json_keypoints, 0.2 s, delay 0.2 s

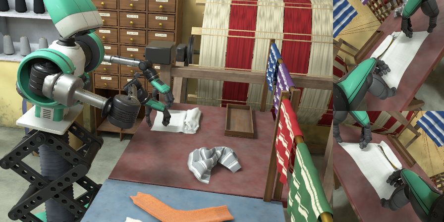R 409 132 826, 5 2 -100, 92 38 6, 50, tips 14 14 124, 21 79 125, 4 79 125, -13 80 122, -28 82 109. L 408 335 828, 4 -2 -100, -88 47 -4, 49, tips 15 -15 124, 21 -79 125, 4 -79 126, -13 -80 122, -28 -82 109. Base. Camera 563 -1357 1513, -7 92 -39, 100 9 3
{"right": {"points": [402.9, 129.7, 946.0, 377.2, 118.6, 824.2, 441.7, 144.9, 828.2], "thumb": [14.5, 14.4, 124.0], "index": [20.9, 78.9, 125.1], "middle": [4.2, 79.3, 125.4], "ring": [-12.8, 79.6, 121.6], "little": [-27.5, 81.7, 109.2]}, "left": {"points": [404.2, 337.9, 948.0, 377.9, 351.5, 826.7, 439.0, 319.1, 829.5], "thumb": [15.1, -14.9, 124.0], "index": [20.9, -79.0, 125.1], "middle": [4.1, -79.2, 125.5], "ring": [-12.6, -80.0, 121.7], "little": [-27.6, -82.1, 109.4]}, "base": [0.0, 0.0, 0.000]}

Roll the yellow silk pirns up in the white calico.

{"right": {"points": [402.9, 128.9, 941.9, 377.1, 117.9, 820.1, 441.8, 144.2, 824.0], "thumb": [14.6, 14.2, 124.0], "index": [20.9, 79.1, 125.1], "middle": [4.3, 79.4, 125.3], "ring": [-12.8, 79.7, 121.6], "little": [-27.4, 81.6, 109.2]}, "left": {"points": [404.4, 338.1, 943.3, 377.9, 351.7, 822.0, 439.4, 319.2, 824.9], "thumb": [15.5, -13.9, 123.8], "middle": [4.1, -79.3, 126.0], "ring": [-12.5, -80.1, 121.7], "little": [-27.5, -82.2, 109.4]}, "base": [0.1, -0.1, 0.000]}
